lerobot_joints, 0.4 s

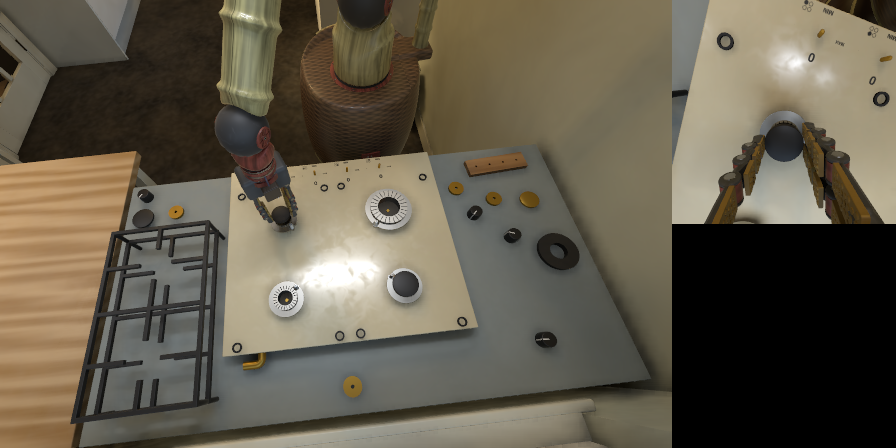R joints 36 4 41 99 0 37 -54, 421 -289 108, 0 0 -100, -30 95 0, 44. Torso joints 268. Base. Camera 781 -193 747, -42 5 -91, 18 98 -4
{"j1.pos": 36.5, "j2.pos": 3.9, "j3.pos": 40.6, "j4.pos": 98.6, "j5.pos": -0.1, "j6.pos": 36.9, "j7.pos": -53.9, "grip.pos": 33, "t1.pos": 268.3, "forward.pos": 0.0, "left.pos": 0.0, "turn_left.pos": 0.0}

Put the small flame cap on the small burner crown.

{"j1.pos": 36.4, "j2.pos": 4.7, "j3.pos": 41.0, "j4.pos": 98.4, "j5.pos": -0.1, "j6.pos": 35.8, "j7.pos": -53.9, "grip.pos": 26, "t1.pos": 268.3, "forward.pos": 0.1, "left.pos": 0.0, "turn_left.pos": 0.0}
